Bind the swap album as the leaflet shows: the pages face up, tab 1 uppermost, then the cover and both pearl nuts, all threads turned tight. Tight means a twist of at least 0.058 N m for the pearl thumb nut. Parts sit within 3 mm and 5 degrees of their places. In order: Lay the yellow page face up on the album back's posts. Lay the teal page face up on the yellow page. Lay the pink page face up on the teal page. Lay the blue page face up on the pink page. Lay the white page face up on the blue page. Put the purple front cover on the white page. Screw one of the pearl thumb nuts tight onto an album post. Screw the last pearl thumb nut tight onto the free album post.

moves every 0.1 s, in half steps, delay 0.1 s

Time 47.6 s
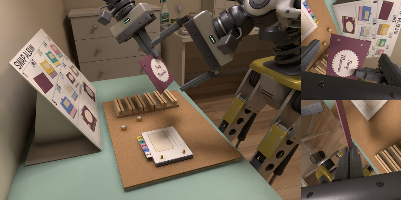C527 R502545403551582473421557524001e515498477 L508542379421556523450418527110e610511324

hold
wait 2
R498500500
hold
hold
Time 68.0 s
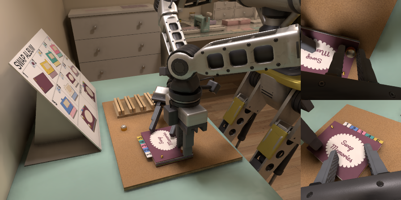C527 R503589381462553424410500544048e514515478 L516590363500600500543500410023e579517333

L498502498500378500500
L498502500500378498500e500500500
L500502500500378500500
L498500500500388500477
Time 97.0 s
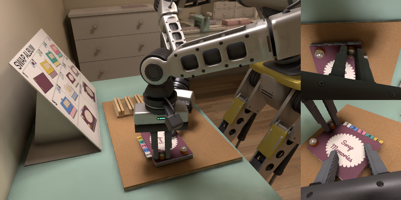C527 R503589381462553424410500544048e514515478 L502590359500600500400500508016e568514340

L498504498498612500500
L498504498498614500500
L498504498500614498500
L498504498500614498500
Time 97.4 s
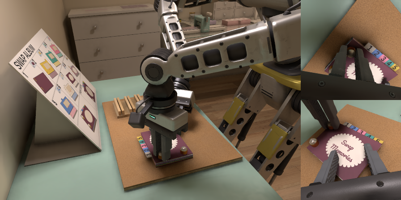C527 R503589381462553424410500544048e514515478 L502590359500600500439500579016e569514339

L498504498500614500500
L498504498500606500500
L498504498500568500500e500494500
L498504498498526500500
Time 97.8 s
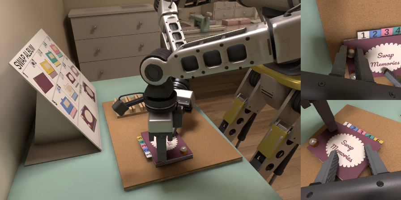C527 R503589381462553424410500544048e514515478 L502590359500600500511500599016e569515339

hold
L498504498500500500500
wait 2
L498504498500450500510
L498504498500400500507
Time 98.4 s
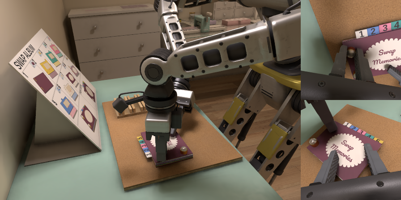C527 R503589381462553424410500544048e514515478 L502590359500600500517500599016e568514340

L498502500500380500500
L498500500500378500500
L498500502502378500500
L498502500502378500500e496496501
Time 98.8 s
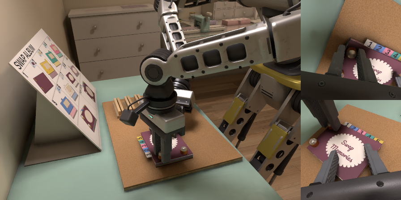C527 R503589381462553424410500544048e514515478 L502591359500600499441501581023e568515340

L498502500500378500500
L496502499500378500500
L498502500502378500500
L500502498500378500500
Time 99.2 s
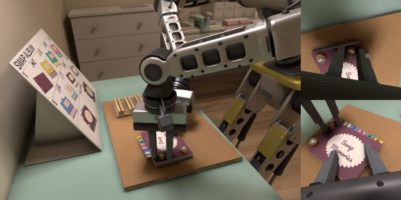C527 R503589381462553424410500544048e514515478 L502590359500600500400500504023e568514340

L500502498500378500500
L498502500500378500500e498494502
L498502500500378500500
L496502499500378500500
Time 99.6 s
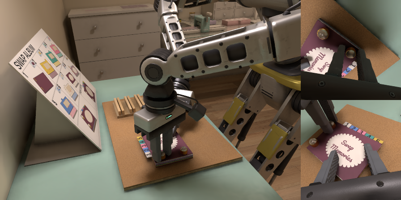C527 R503589381462553424410500545048e514515478 L502591359500600500434500425023e568514340

L498504498500378500500
L498502498500378500500
L500502500500378500500e502494498
L498502500500378500500
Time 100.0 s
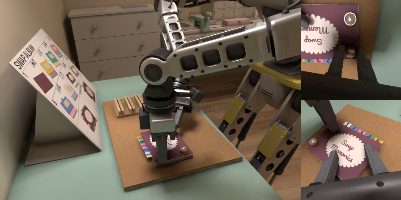C527 R503589381462553424410500544048e514515478 L502590359500600500518500402023e568514340

L498502500500378500500
L498502498500378500500
L500502498500378500500
L498502500500378500500
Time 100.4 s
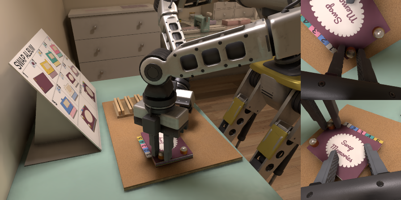C527 R503589381462553424410500544048e514515478 L502590359500600500588500452023e568513340

L498504500502378500500e500494500
L498504500502394500477
L498502498500476500500
L498502500500566500500
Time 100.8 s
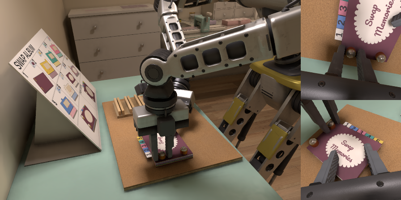C527 R503589381462553424410500544048e514515478 L502591359500600500594500535017e568513340

L498502500500612500500
L498502500500620500500
L498502500500622500500
L498502498500622500500
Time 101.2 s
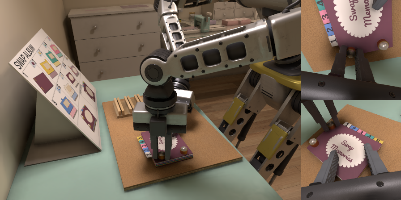C527 R503589381462553424410500544048e514515478 L502591359500600500596500472017e568514340

L498502498500622500500e500496500
L498502498498620500500
L498502498498620500500
L500502498500622500500
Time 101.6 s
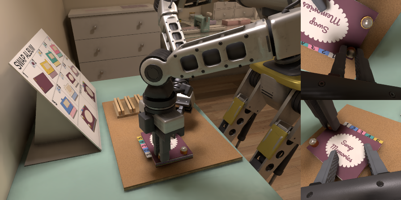C527 R503589381462553424410500545048e514515478 L502591359500600500538500408017e568513340

L500502498500622500500
L500502498500620498500
L498502498498620498500
L498502498498622500500e498496502
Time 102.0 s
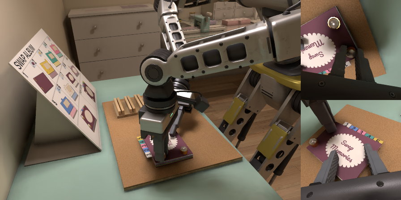C527 R503589381462553424410500544048e514515478 L502591359500600500452500412017e568514340

L498502498500622500500
L498502498500620500500
L498502498500620500500
L498502498500622500500
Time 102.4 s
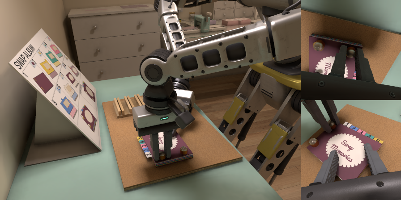C527 R503589381462553424410500544048e514515478 L502591359500600500402500482017e568514340

L498502498500622500500
L498502498500620500500
L498502498500620500500
L498502498500622500500e496492501
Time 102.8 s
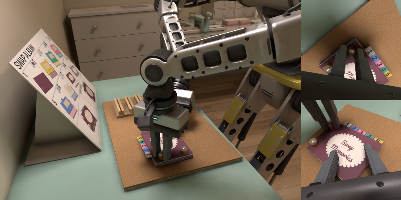C527 R503589381462553424410500544048e514515478 L502591359500600500424500565017e569515340

L498502498498622500500
L498502498498612500500
L498502498500572500500
hold
